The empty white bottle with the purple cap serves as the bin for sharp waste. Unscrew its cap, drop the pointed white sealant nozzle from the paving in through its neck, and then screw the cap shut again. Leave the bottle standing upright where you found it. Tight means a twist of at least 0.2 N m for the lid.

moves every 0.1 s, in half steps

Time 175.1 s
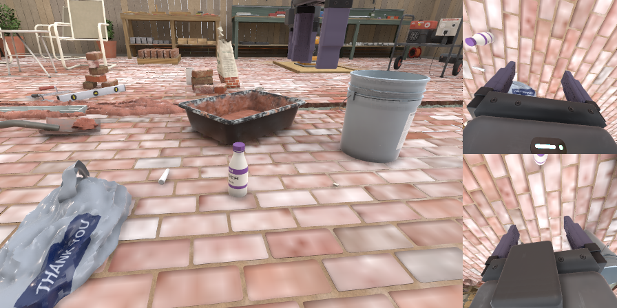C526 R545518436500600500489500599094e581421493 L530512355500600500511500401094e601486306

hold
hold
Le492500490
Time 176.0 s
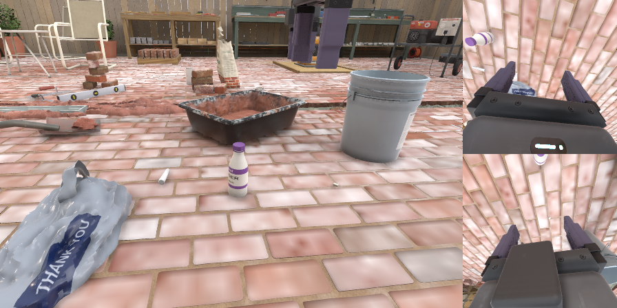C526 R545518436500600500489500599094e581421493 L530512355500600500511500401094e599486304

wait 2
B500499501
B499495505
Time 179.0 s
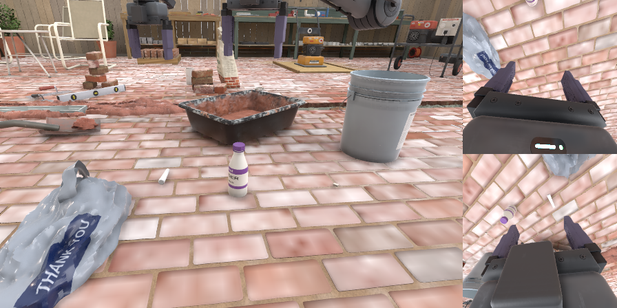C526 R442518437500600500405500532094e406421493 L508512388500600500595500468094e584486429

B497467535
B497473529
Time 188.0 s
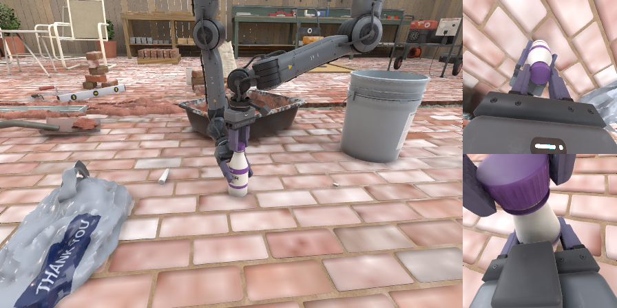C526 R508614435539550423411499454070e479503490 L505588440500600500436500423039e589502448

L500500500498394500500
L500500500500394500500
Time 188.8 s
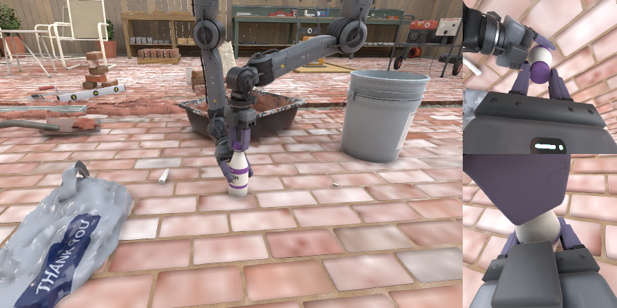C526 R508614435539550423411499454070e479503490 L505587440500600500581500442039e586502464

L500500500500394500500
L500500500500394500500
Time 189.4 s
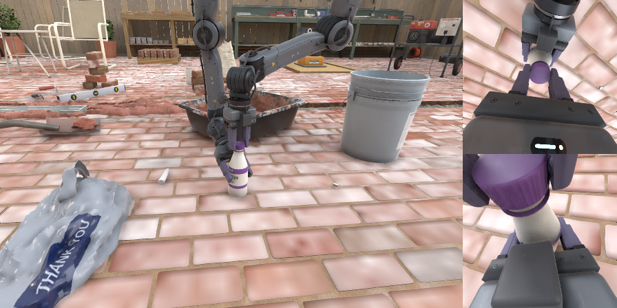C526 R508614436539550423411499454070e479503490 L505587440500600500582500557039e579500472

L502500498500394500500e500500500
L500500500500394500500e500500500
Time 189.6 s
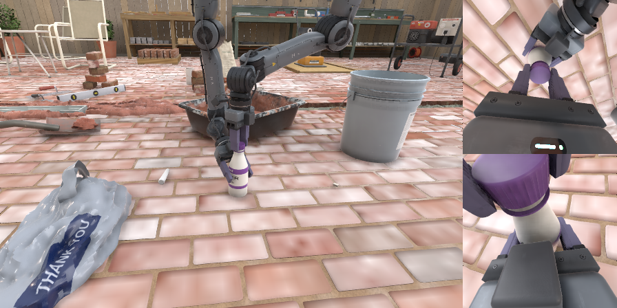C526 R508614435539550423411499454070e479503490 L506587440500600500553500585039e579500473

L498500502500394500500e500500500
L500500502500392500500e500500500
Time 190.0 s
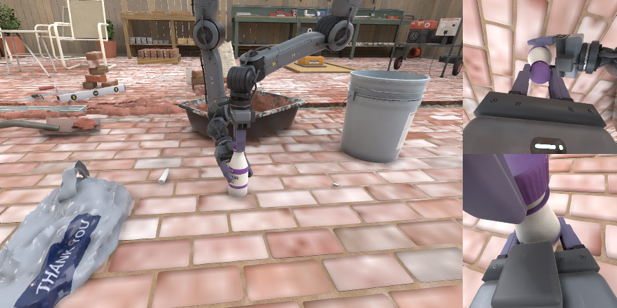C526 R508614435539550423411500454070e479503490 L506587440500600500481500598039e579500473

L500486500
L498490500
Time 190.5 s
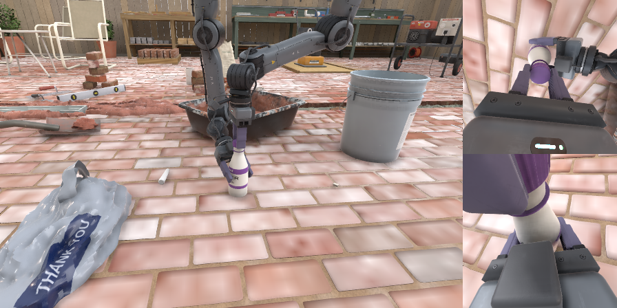C526 R508614435539550423411500454070e479503490 L505585440500600500477500597039e579500473

R500500500500500500524
hold
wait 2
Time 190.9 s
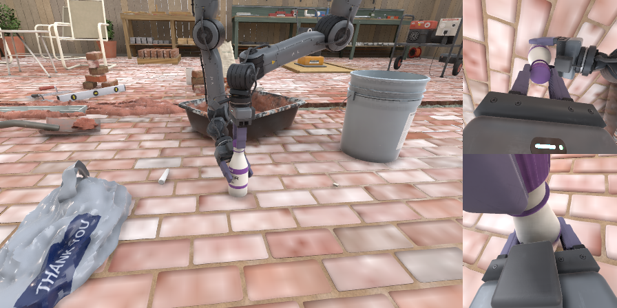C526 R508614435539550423411500454075e479503490 L505585440500600500477500597039e579500473

hold
hold
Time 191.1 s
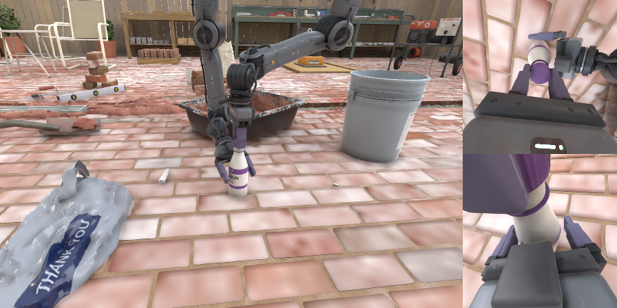C526 R508614435539550423411500454094e479503490 L505585440500600500477500597039e579500473

hold
hold
R497498505e481500506 L500494500
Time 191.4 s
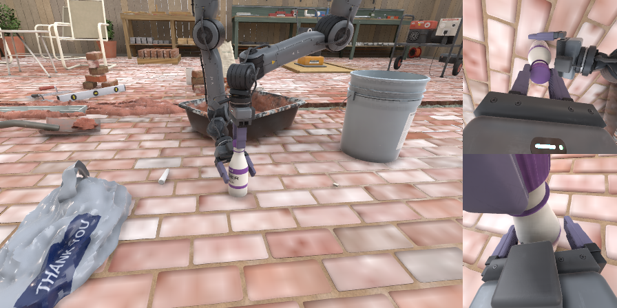C526 R508614435539550423411500454094e479503490 L505585440500600500477500597039e579500473

R490494519e451500517 L500486500
R478490540502500502500e424496527 L501476496
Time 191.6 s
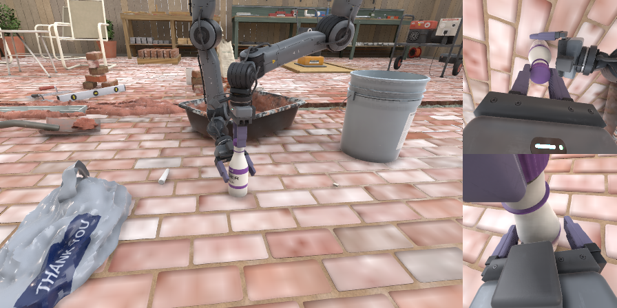C526 R507613437539550423411500454094e474503492 L506584440500600500477500597039e580500472

R466484559505500503500e411488532 L504468489
R451484564511504504500e399480526 L510468473e523506472
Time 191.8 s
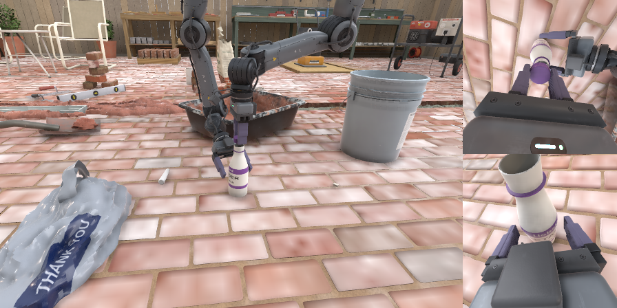C526 R504612443539552424411499454094e464501495 L506580439500600500478500597039e582501471

R434488556518508508500 L524478452
R417496541527514512500 L534484431
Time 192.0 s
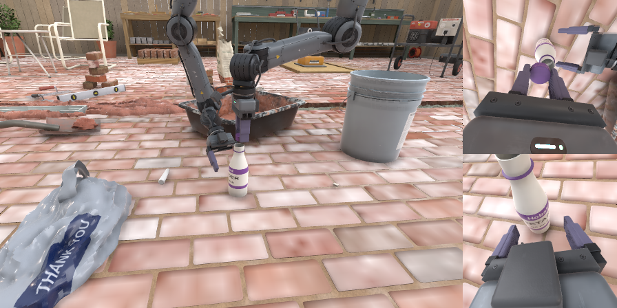C526 R496611450534558426410500457094e451498497 L509577434500600500477500597039e585502468

R402502530538520514500 L534486423
R393506526542522515500 L535488425
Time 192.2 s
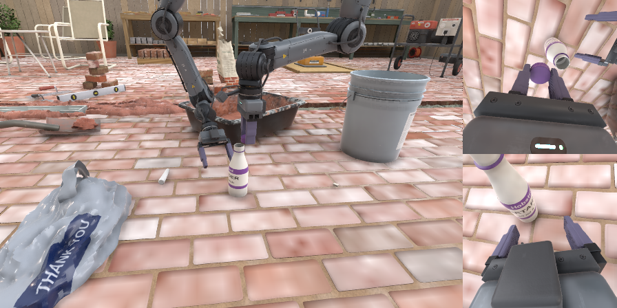C526 R486611454525570433407500465094e439493498 L513576426500600501477499597039e586502465

R388506529546524514500e407448488 L535488427
R389504535548524512500e416446484 L529490438
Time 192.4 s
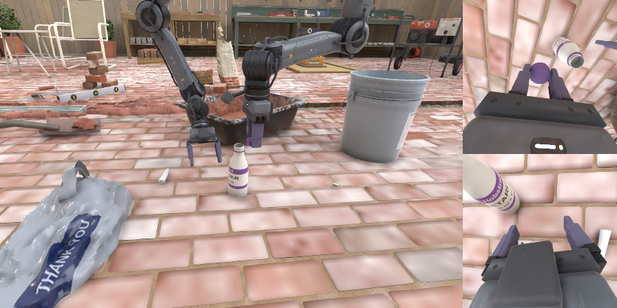C526 R473612457515582445404500473094e428488497 L516574418500600501478499597039e588502463

R392504532547522510500e427446483 L521494456
R392504532547522508500e437448483 L513496475
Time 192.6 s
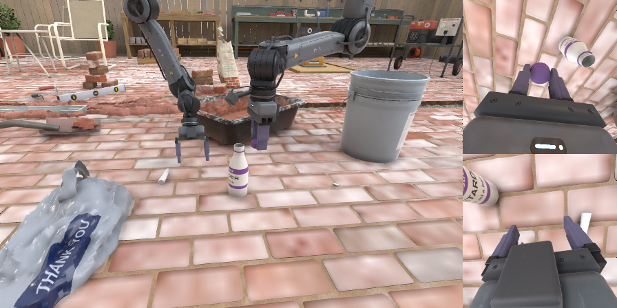C526 R461612461508591459402500482094e420481495 L519574412500600501478499597039e588502462

R391502534548524506500e449452481 L506498489
R397502533546524504500
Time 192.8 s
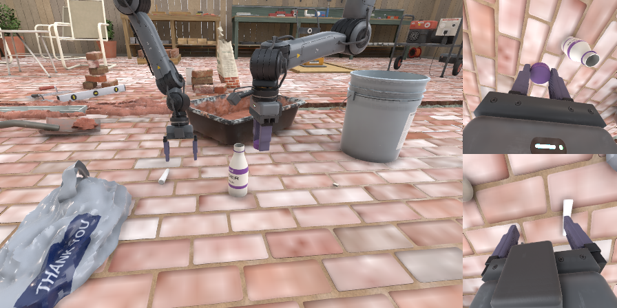C526 R449612465502597476400500491094e414476493 L520573411500600500477500597039e588502462

R410504528542520503500
R435508523533514501500 L500500502
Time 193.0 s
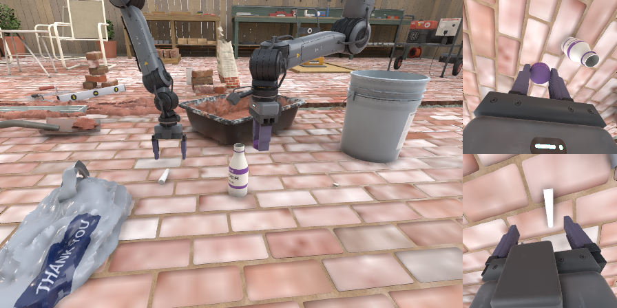C526 R438612468499600491400499499094e411473491 L519573411500600500477500597039e588502462

R468510511518508498500
R491510506508504498500
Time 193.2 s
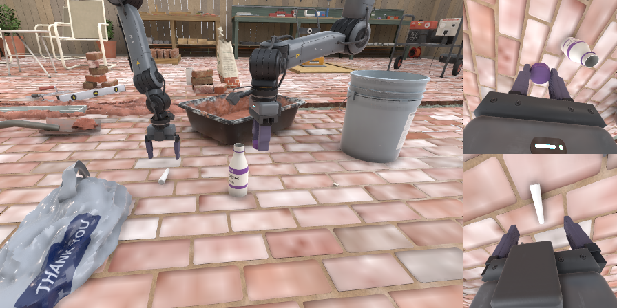C526 R434613470500600499400500502094e411473490 L519573411500600500477500597039e588502462

hold
hold
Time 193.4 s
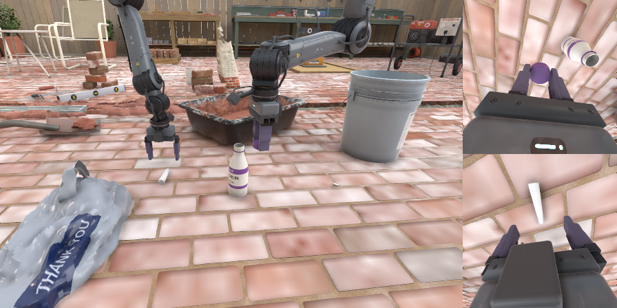C526 R434614470500600500400500503094e412473490 L520573411500600500477500597039e588502462

hold
hold
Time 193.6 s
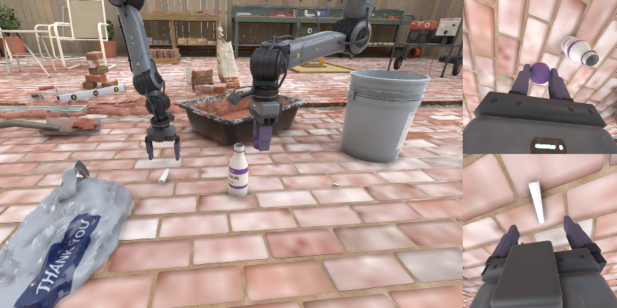C526 R434614470500600500400500503094e412473490 L520573411500600500477500597039e588502462

hold
hold
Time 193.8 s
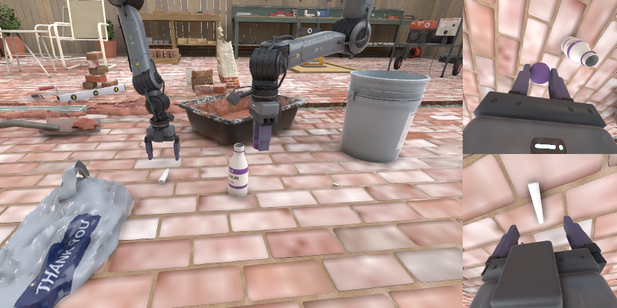C526 R433614470500600500400500503094e412473490 L519573411500600500477500597039e588502462

R502502500
hold
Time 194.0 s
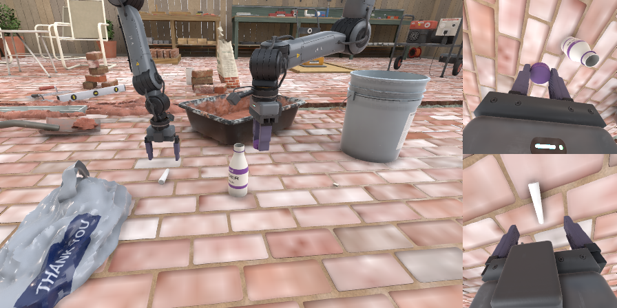C526 R434614470500600500400500503094e412474490 L520573411500600500477500597039e588502462

hold
R500500498
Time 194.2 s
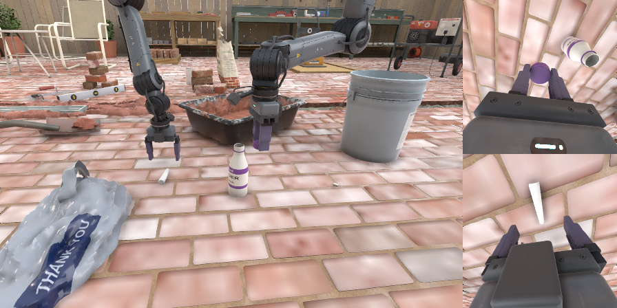C526 R434614470500600500400500503094e412474490 L520573411500600500477500597039e588502462

hold
R500502498500500500460
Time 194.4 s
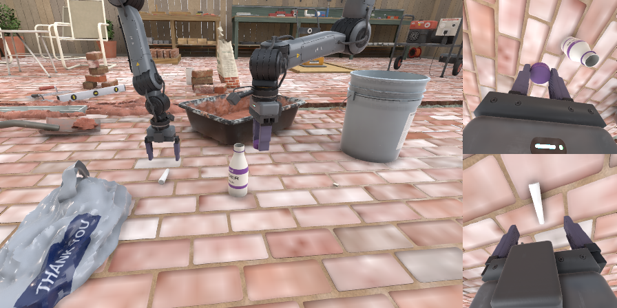C526 R434614470500600500400500503094e412474490 L519573411500600500477500597039e588502462

R500512490500500500460
R501528475500500500460
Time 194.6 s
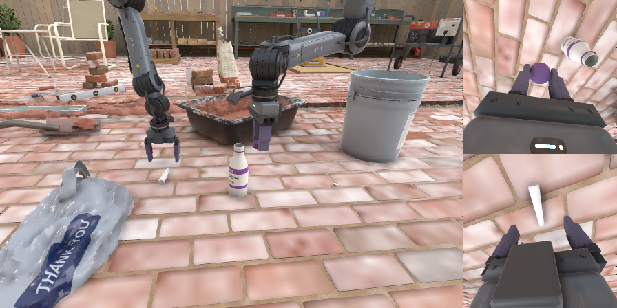C526 R433616468500600500400500503094e413475489 L519573411500600500477500597039e588502462

R501546459
R501558451
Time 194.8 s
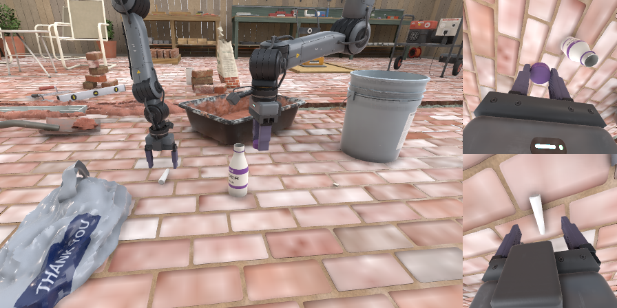C526 R433622463500600500400500503077e417479486 L519573411500600500477500597039e588502462

R503556460500500500462
R503548477
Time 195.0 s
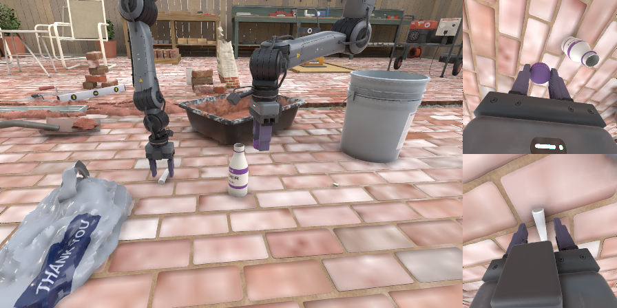C526 R434628459500600500400500503054e423485482 L520573411500600500477500597039e588502462

R499534494
R498520502
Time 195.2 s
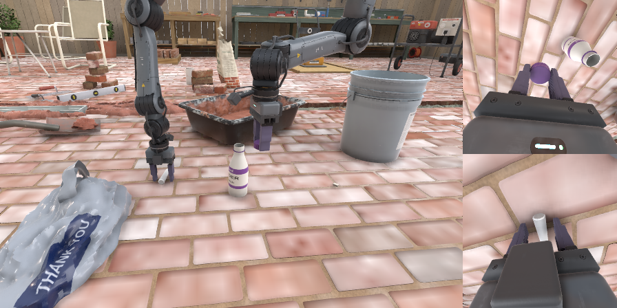C526 R434631459500600500400500503054e428488479 L520573411500600500477500597039e588502462

hold
R498502500
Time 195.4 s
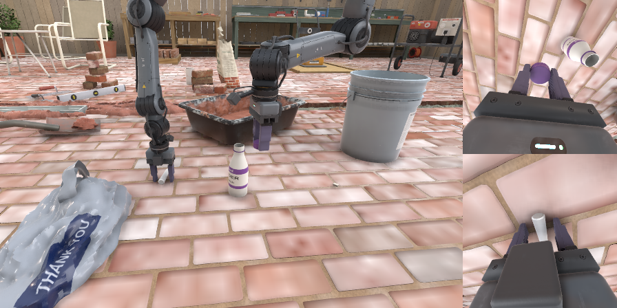C526 R434632459500600500400500503053e430489479 L520573411500600500477500597039e588502462

hold
hold
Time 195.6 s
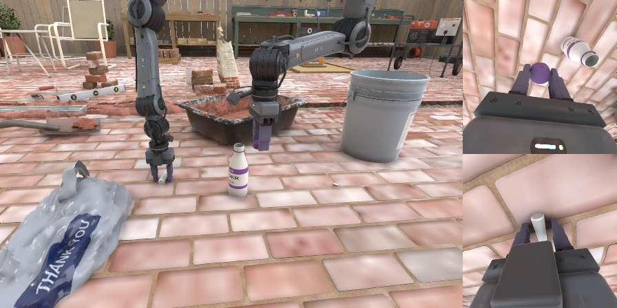C526 R434632459500600500400500503046e430489479 L519573411500600500477500597039e588502462

hold
hold
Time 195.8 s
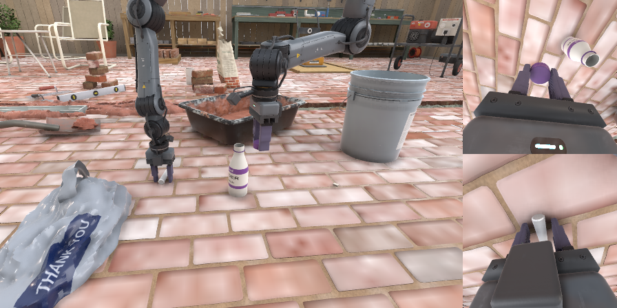C526 R434632459500600500400500503046e430489479 L520573411500600500477500597039e588502462

hold
hold
hold
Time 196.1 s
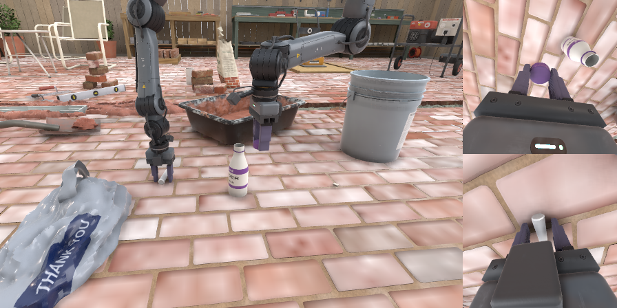C526 R434632459500600500400500503046e430489479 L519573411500600500477500597039e588502462

R500500500500500500468
hold
hold
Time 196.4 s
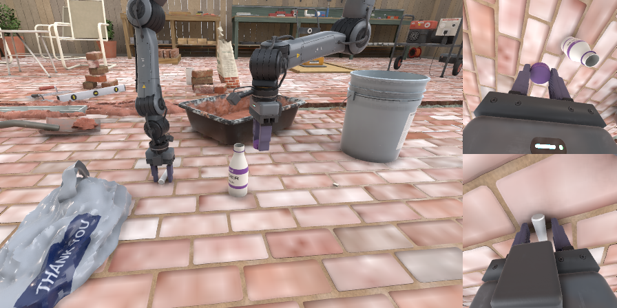C526 R434632459500600500400500503046e430489479 L520573411500600500477500597039e588502462

hold
hold
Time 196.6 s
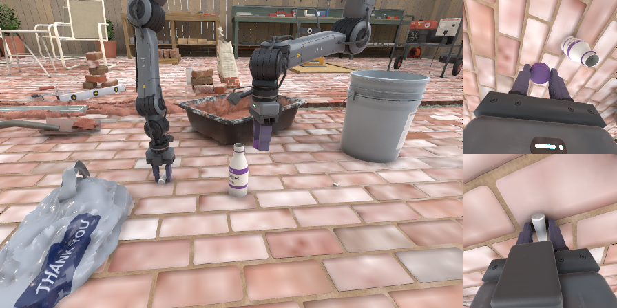C526 R434632459500600500400500503028e430489479 L520573411500600500477500597039e588502462

hold
hold
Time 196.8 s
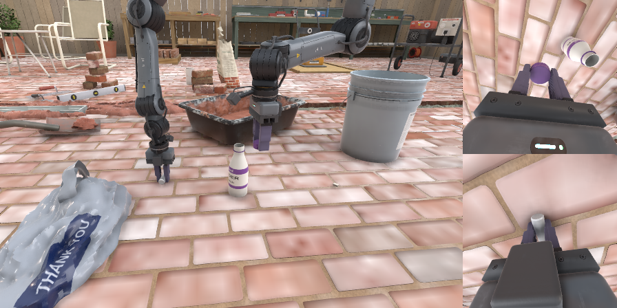C526 R434632459500600500400500503021e430489479 L520573411500600500477500597039e588502462

hold
R500498500500500500493
R500486500498500500500
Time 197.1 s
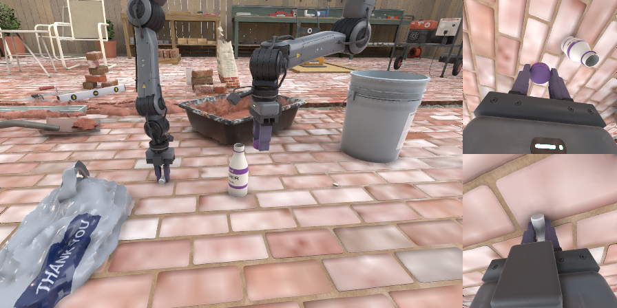C526 R434631459500600500400500503021e430489479 L520573411500600500477500597039e588502462

R502470498496498501500e459474511
R507448496490496500500e440456524
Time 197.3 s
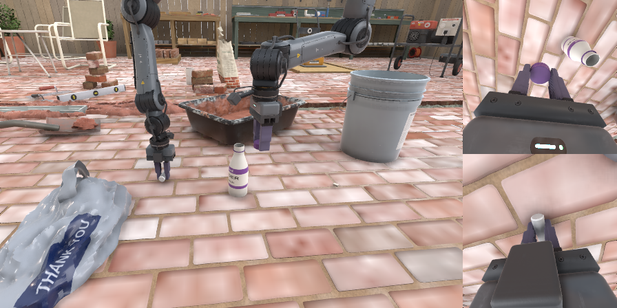C526 R435627458500600498400500502021e425486480 L520573411500600500477500597039e588502462

R521428491482494500500e433446539
R544418486469492499500e441446548
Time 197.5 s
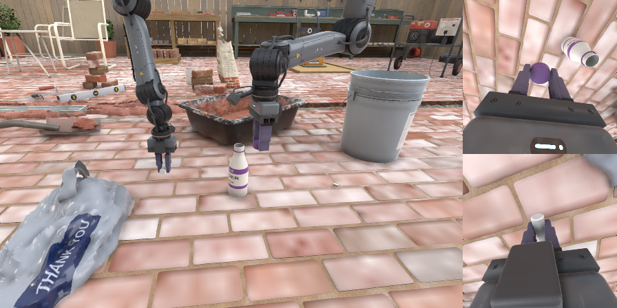C526 R437618457499599489400499499021e418480485 L519573411500600500477500597039e588502462

R566416481459488499500
R580414480452484498500
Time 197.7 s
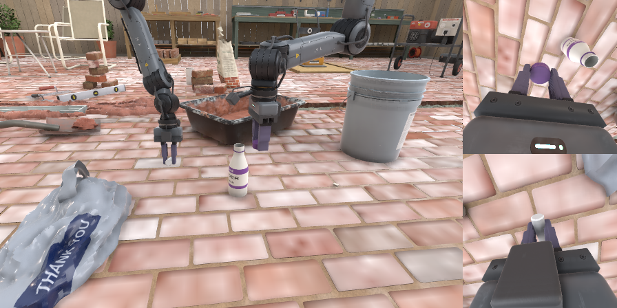C526 R445609455501596473400499494021e413475490 L519573411500600500477500597039e588503462

R585412479452484494500
R583410476452484494500
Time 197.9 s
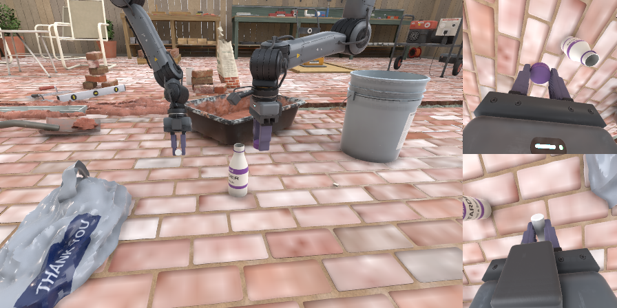C526 R455599453505590457401500488021e411472495 L520573411500600500477500597039e588503461

R580410474449484493500
R583414476447482491500e515514521
